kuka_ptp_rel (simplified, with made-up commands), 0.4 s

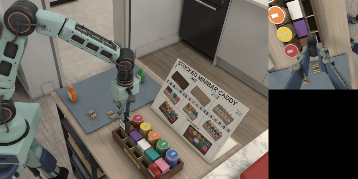R joints -30 22 -23 102 11 58 56, 490 94 1076, -1 1 -100, -80 -60 0, 19. Torso joints 418. Base. Camera 541 -671 1909, -1 74 -67, 100 4 2

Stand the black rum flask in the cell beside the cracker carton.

PTP_REL {A1 10.97, A2 6.32, A3 -0.69, A4 -11.07, A5 2.58, A6 5.34, A7 -11.24}
GRIP(9.1)
